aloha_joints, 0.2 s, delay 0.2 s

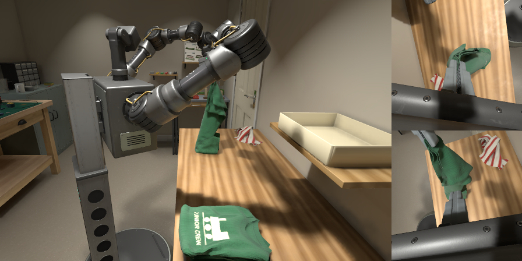R joints 138 41 -101 115 -50 23 -54, 498 -116 431, 36 57 -74, 85 -53 0, 0. L joints 137 10 -111 76 -56 57 -150, 538 9 437, -1 -43 -90, -56 75 -35, 4. Torso joints 678. Base. Camera -172 -943 566, 51 79 -34, 85 -53 2
[2.393, 0.169, -1.943, 1.320, -0.974, 0.987, -2.618, 0.03, 2.410, 0.718, -1.760, 2.014, -0.873, 0.408, -0.939, 0.00, 0.678, 0.000, 0.000, 0.000]

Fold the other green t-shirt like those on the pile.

[2.387, 0.204, -1.860, 1.399, -1.026, 0.836, -2.378, 0.02, 2.323, 0.854, -1.741, 2.177, -0.765, 0.201, -0.924, 0.25, 0.678, 0.000, 0.000, 0.000]
